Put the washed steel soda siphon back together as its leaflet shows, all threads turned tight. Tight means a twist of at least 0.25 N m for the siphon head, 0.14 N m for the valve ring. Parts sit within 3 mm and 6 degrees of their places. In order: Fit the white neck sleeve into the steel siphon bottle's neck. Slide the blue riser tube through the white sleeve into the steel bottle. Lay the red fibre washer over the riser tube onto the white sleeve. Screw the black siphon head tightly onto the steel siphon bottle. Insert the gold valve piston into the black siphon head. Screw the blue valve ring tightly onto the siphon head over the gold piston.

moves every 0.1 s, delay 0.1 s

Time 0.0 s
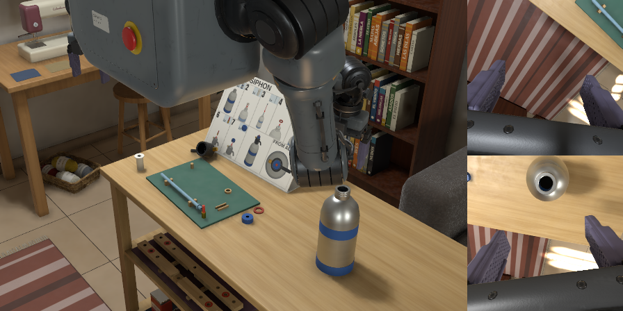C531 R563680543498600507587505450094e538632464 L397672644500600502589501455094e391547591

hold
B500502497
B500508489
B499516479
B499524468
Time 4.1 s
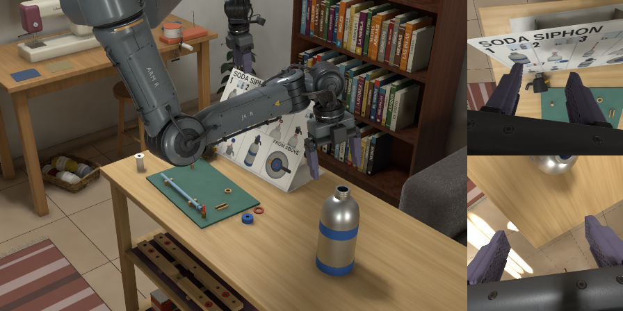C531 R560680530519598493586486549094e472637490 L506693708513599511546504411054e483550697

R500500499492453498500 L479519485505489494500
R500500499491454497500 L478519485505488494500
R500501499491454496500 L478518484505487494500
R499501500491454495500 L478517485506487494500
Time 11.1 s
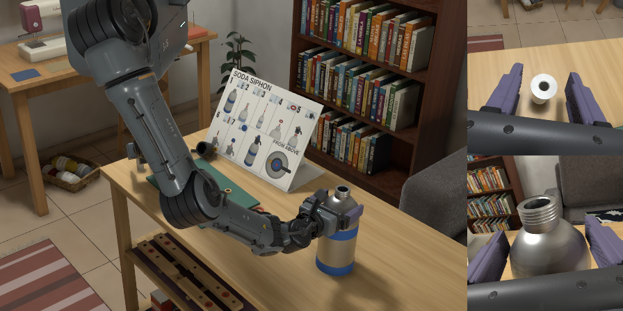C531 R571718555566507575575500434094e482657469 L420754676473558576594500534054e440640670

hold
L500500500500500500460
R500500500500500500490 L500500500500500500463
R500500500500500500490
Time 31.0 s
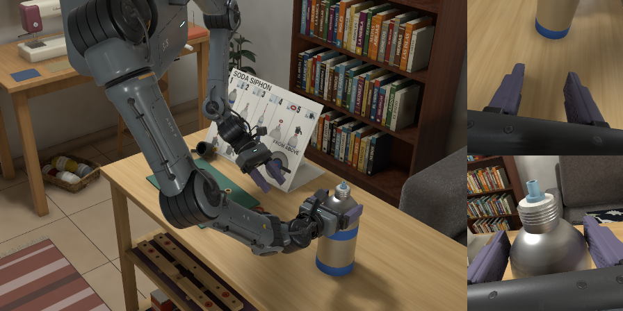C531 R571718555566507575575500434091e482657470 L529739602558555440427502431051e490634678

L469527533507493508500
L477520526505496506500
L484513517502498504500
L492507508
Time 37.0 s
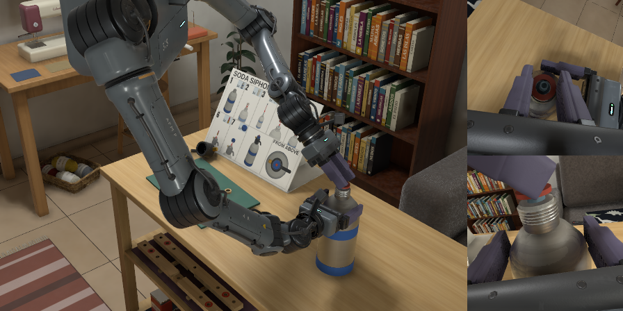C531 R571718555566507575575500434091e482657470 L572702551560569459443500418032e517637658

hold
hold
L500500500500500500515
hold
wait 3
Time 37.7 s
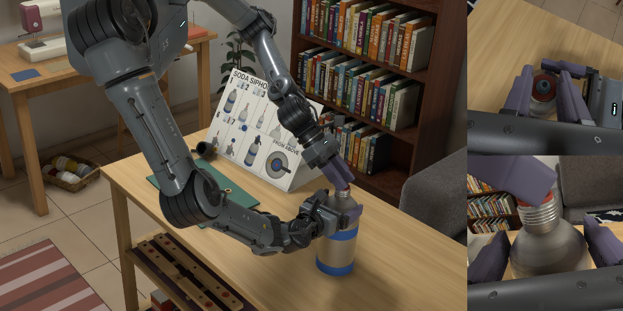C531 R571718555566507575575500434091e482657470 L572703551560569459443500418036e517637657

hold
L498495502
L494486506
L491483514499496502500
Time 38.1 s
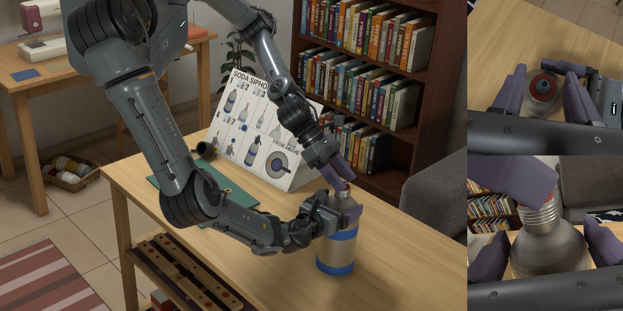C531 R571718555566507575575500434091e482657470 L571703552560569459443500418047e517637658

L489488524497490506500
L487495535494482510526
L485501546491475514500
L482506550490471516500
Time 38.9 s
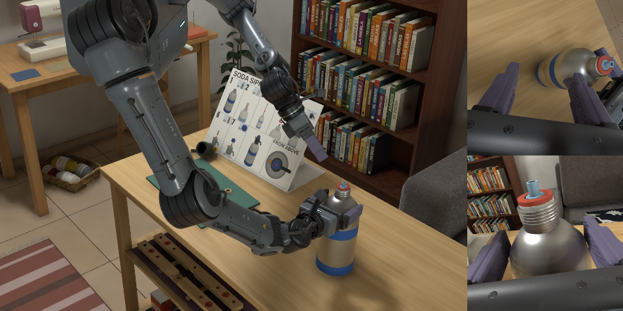C531 R571718555566507575575500434091e482657470 L557701587554582480512469406073e499626680

L479514549490466513500
L479515547490465512500e489480516
L478516546490464512500
L477515545490464511500
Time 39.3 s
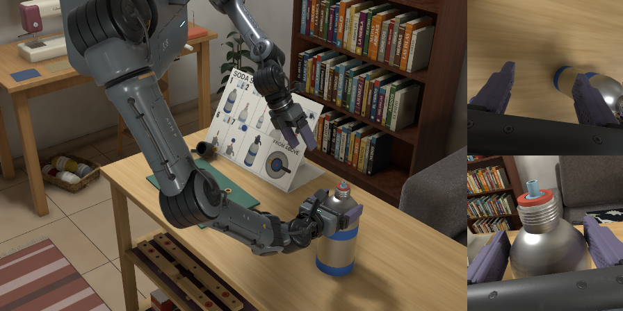C531 R571718555566507575575500434091e482657470 L549707606546588491557463427073e494620686

L475515544490464511500
L475516543491463511500
L475516542492462510500
L475515541492462510500
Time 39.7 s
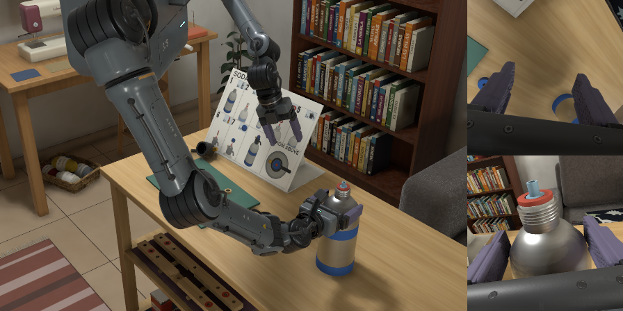C531 R571718555566507575575500434091e482657469 L538714625533594499591468474073e490611691

L473516540492462510500
L472516538493462510500
L472516537494461510500
L472515536494461509500
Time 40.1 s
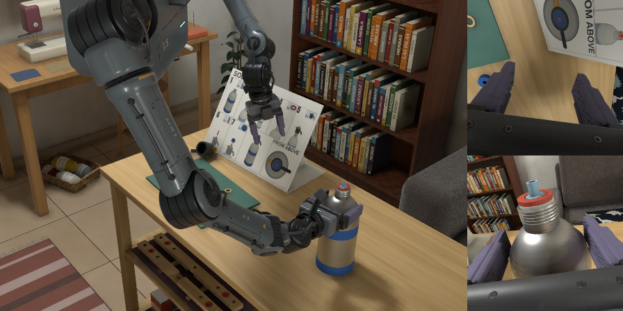C531 R571718555566507575575500434091e482657469 L525722645516599503590484540073e487601694

L471515535494461509500
L470515534495461510500
L470515533496461511500
L469515532496461511500
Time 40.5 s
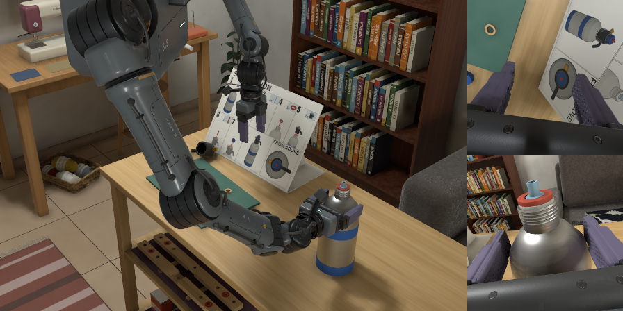C531 R571718555566507575575500434091e482657469 L514727658502600500559498581073e486597695

L468515532496461511500
L468515531497462511500
L467514531497462512500
L467514530497463513500
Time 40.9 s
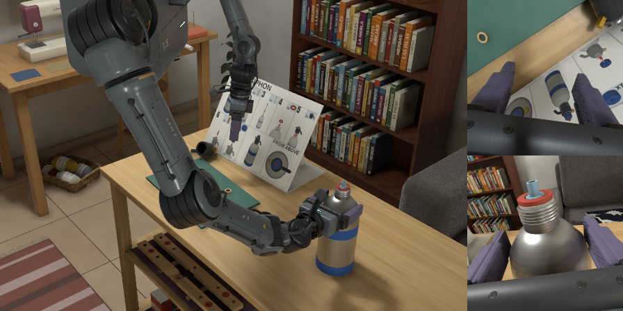C531 R571718555566507575575500434091e482657469 L500734673487599491503509600073e485596696

L467514531498464513500
L468514532498466513500
L470513531498470512500
L476510527499476509500
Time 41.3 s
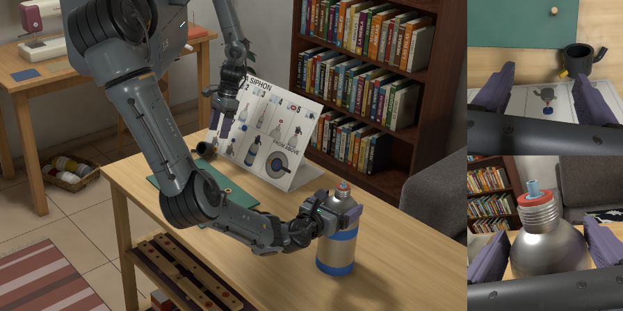C531 R571718555566507575575500434091e482657469 L484741688476594475443507582073e481603695

L482507521499484507500
L490504514499491504500
hold
hold
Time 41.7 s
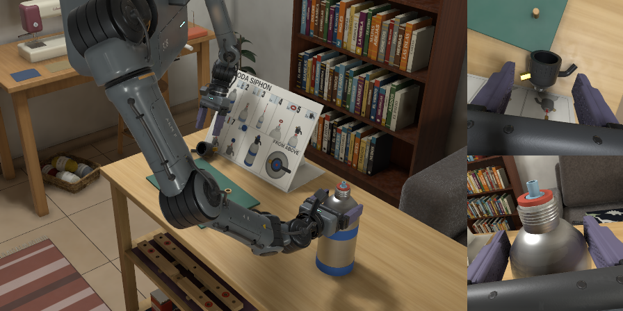C531 R571718555566507575575500434091e482657469 L477744696474591468426502567073e479608694

hold
L500500500
L500501500
L499508498
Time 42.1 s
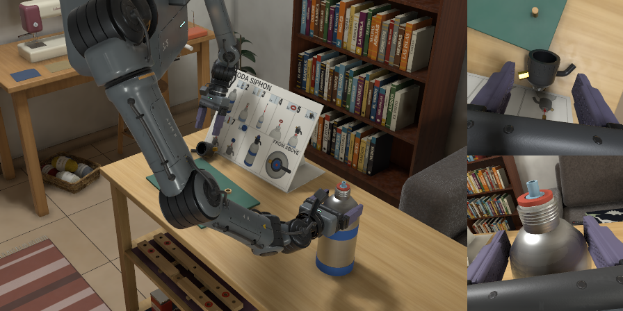C531 R571718555566507575575500434091e482657469 L477744696474591468426502568073e479608694

L498515496
L496522493
L495525493
L495524493
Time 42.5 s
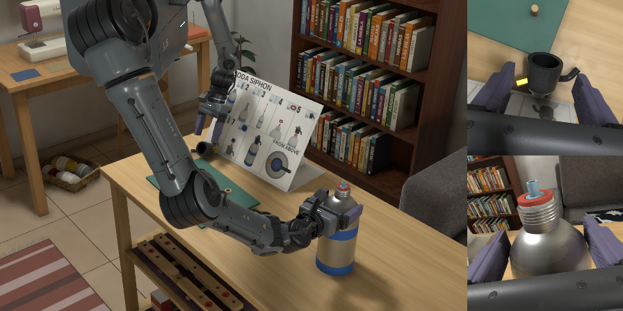C531 R571718555566507575575500434091e482657469 L476753693474591468426503568073e478618690

L495520494
L496516495
L497512497
L498506499
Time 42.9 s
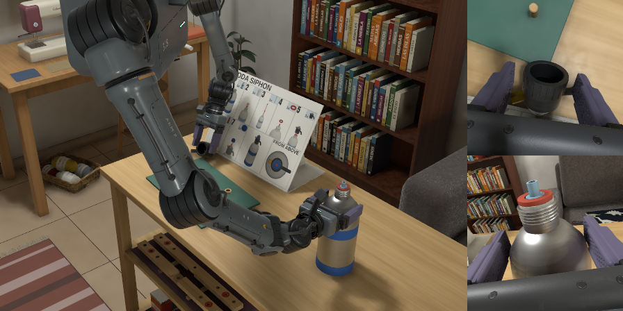C531 R571718555566507575575500434091e482657470 L474760691474591468427503568073e477624687

L499502500
L500500500
L500500499500500500460
L500500500500500500460
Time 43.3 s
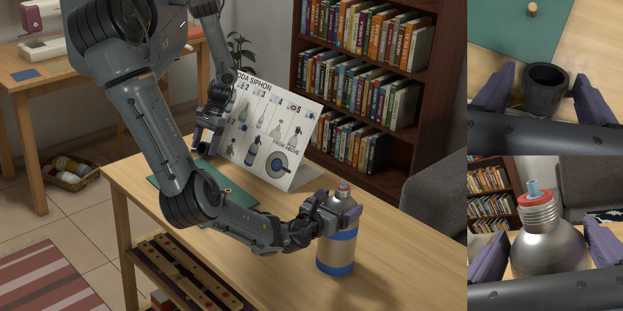C531 R571718555566507575575500434091e482657469 L474761691474591468427502568073e477626686

L500501500500500500460
hold
L500500500500500500460
L500499501500500500460
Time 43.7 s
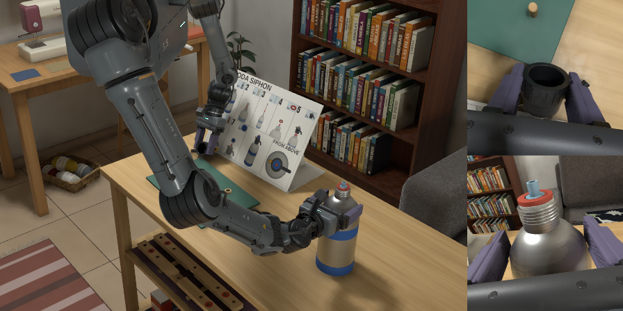C531 R571718555566507575575500434091e482657469 L473761691474591468427502568052e477626686

L500499501500500500490
L500500500500500500490
L500500500500500500490
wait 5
L501490499502502499500
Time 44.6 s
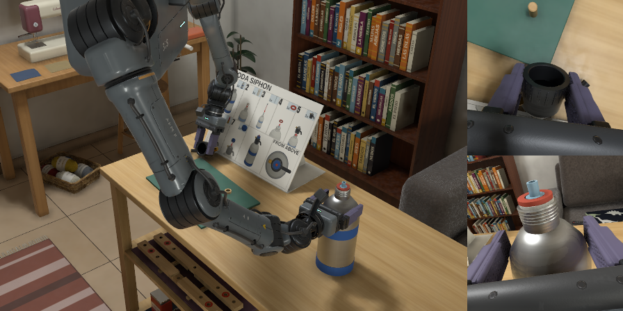C531 R571718555566507575575500434091e482657469 L473761691474591468427502568051e477626686

L503480498503504497500
L510477491506509492500e503458519
L519478480509513487500
L527479469511516484500
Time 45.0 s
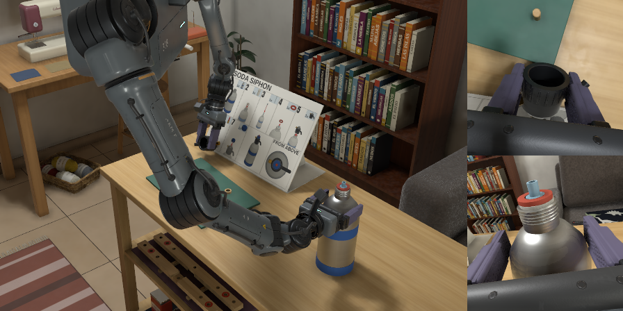C531 R571718555566507575575500434091e482657469 L477753688479595478434503575051e477615692

L532481463511517483500
L535482458510517482500
L536482457508517481500
L536482456507517481500
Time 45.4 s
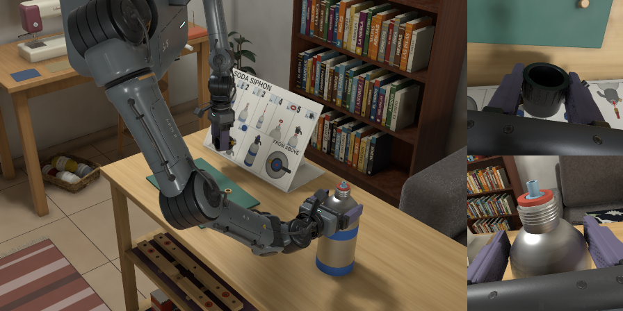C531 R571718555566507575575500434091e482658469 L491744672502600497457504590051e480603695

L536482455506517482500
L536482454505516482500
L537482453504515481500
L536481452503515481500
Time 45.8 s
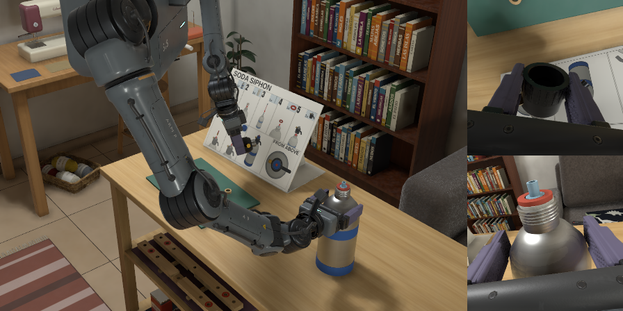C531 R571718555566507575575500434091e482658469 L507736652529596501482504598051e480604695

L536480451501515481500
L536479451500515481500
L535479451500515481500
L534479450499515481500
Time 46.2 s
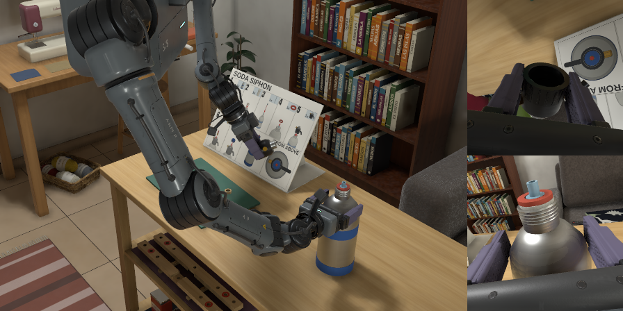C531 R571718555566507575575500434091e482658469 L523727631554584494505504600051e476615692

L534478450497515481500
L534477450496515481500e501525486
L533476449496514482500e505524485
L532476449495514483500
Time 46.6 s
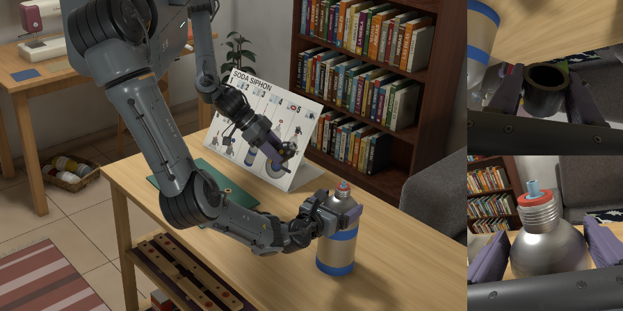C531 R571718555566507575575500434091e482658469 L538717609572566477528503596051e474627686

L531476450493514483500
L530475450492514483500
L529475450492514483500
L528476450491515484500
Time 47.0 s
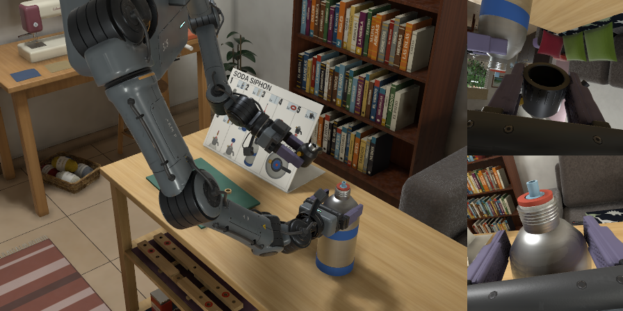C531 R571718555566507575575500434091e482657469 L551707587579543456548502588051e477636679

L528476450489515484500
L527477451488515484500
L525479453488515485500
L522483457487514486500e523517471
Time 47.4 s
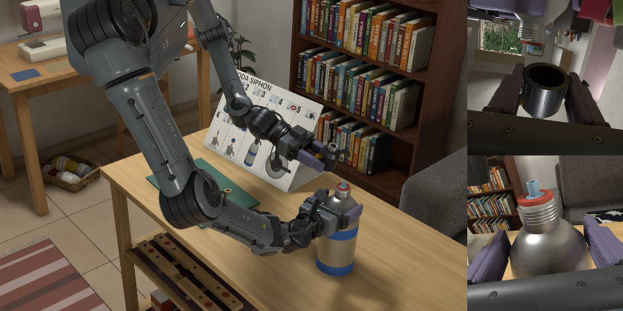C531 R571718555566507575575500434091e482658469 L564696565574515434567500575051e484645670

L518490463487513488500
L511503475490510492500
L506515488494506495500
L502521496
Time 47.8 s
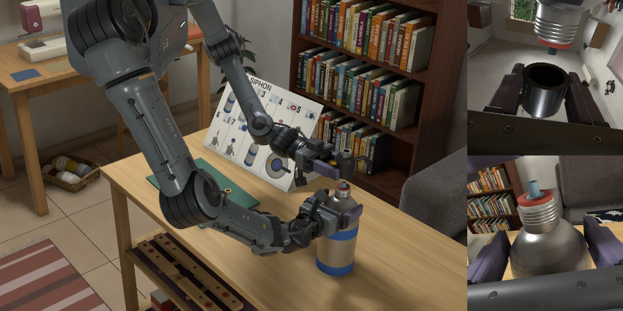C531 R571718555566507575575500434091e482657470 L570694551562492422578500562051e492652657

L501520499
L500513501
hold
L500500500
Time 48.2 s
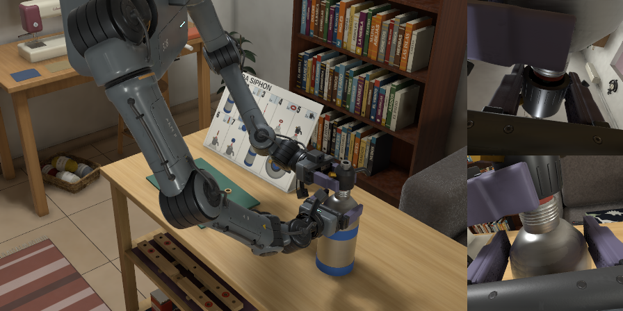C531 R571718555566507575575500434091e482657469 L571701551561490422579500562051e492656651

hold
L500501500
L499504500
L499506499
L500507499
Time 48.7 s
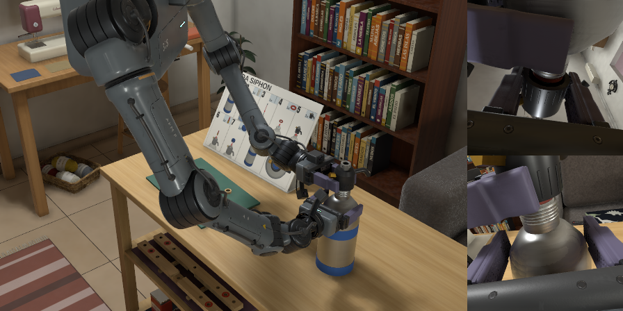C531 R571718555566507575575500434091e482657469 L571702551561490422579500562051e492656650

L500506500
L500505500
L500505500
L500503500
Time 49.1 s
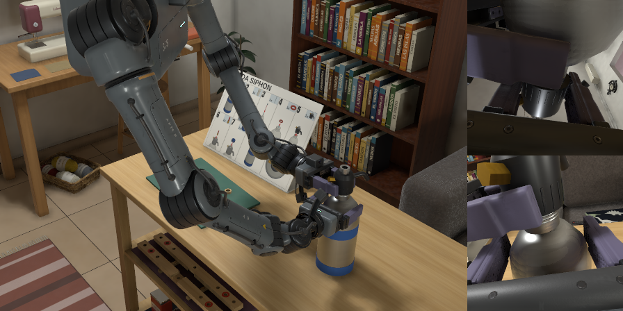C531 R571718555566507575575500434091e482657469 L571705550561490422579500562051e492658648

hold
hold
L499500500500500500517
hold
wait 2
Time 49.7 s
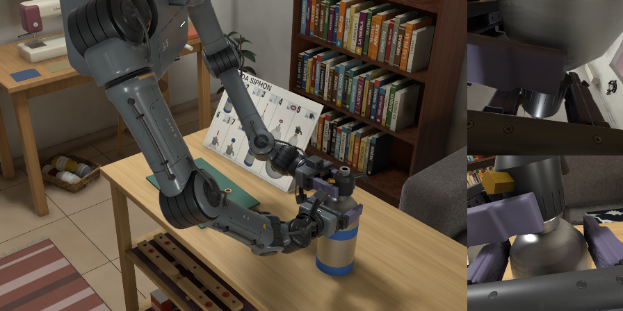C531 R571718555566507575575500434090e482657469 L571706551561490422579500562051e491658648

hold
hold
L500500501
L493501509
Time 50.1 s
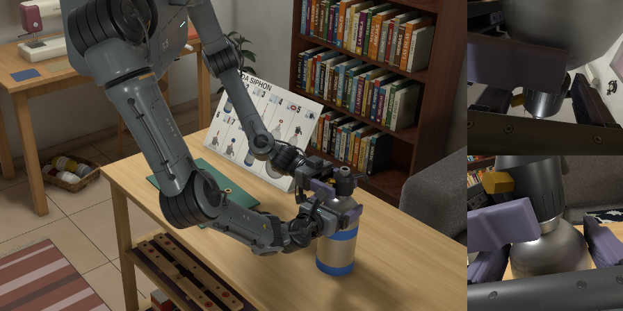C531 R571718555566507575575500434090e482657469 L570706551561490422579500562068e491658648

L487502518501501501500
L487502518504503506500
L492499513507506513500
L496493508511510520500
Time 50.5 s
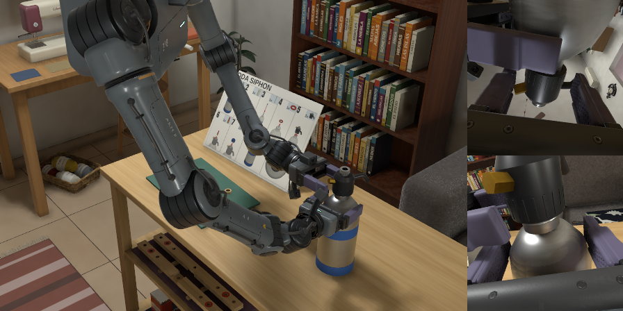C531 R571718555566507575575500434090e482657470 L566706557559498419581502559068e491652659

L498488507515513524476e530455541
L499485506517514526500
L500483506518514526500
L501481504519514526500
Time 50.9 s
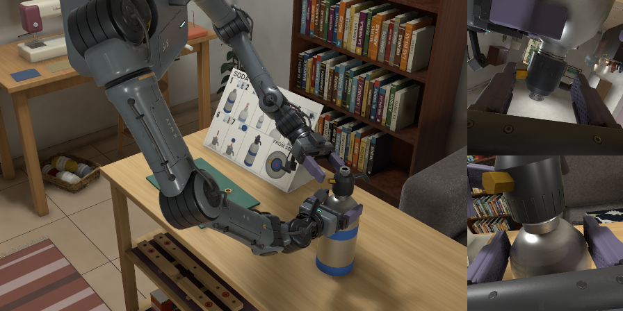C531 R571718555566507575575500434090e482658469 L565701560538534414586521546058e504633673

L502480503521513525500
L502481501522512524500
L503483499524512522500
L504485496527511518500
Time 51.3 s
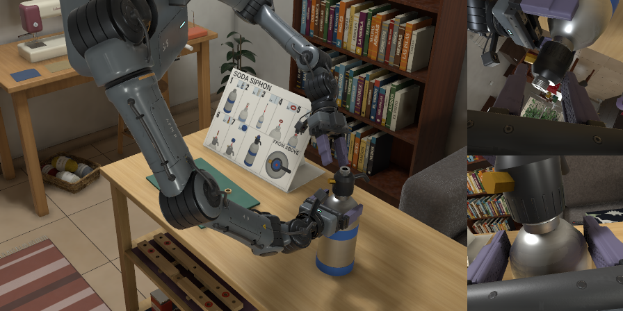C531 R571718555566507575575500434090e482658469 L565694561508564424583537541044e516624671

L504488493530509514500
L503494489533507507500e552476435
L504499486533505500500e548467430
L505503486530503493500e538463433
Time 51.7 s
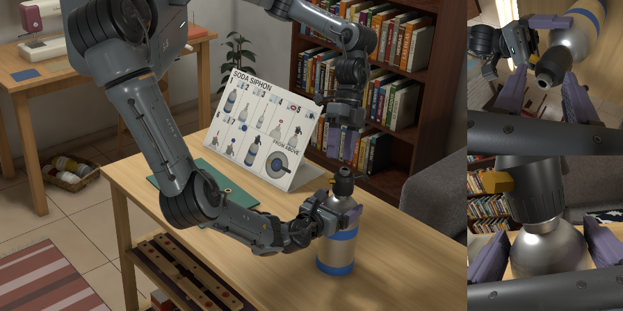C531 R571718555566507575575500434090e482658470 L567689559485590458581535547044e538616649

L505504487526503489500e528463437
L505501489519502490500e517470450
L505498492512501492500e509479465
L502499497506500495500e504489482
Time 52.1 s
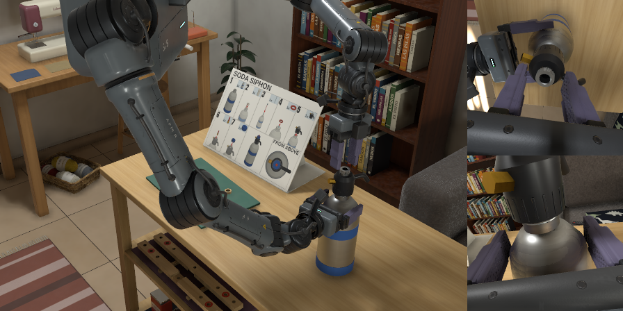C531 R571718555566507575575500434090e482658470 L569690553496600495586506551044e551601624

L500500498502500498500
hold
hold
hold
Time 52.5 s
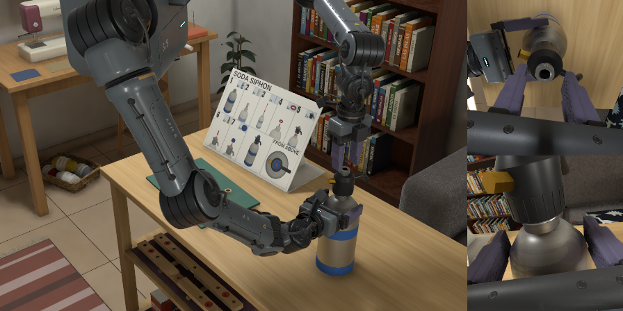C531 R571718555566507575575500434090e482657470 L569690552501600500586499551044e552598619

hold
L500505500e500500499
L500510501e501498496
L500510501e501498496
L500508500500500500460e500500498
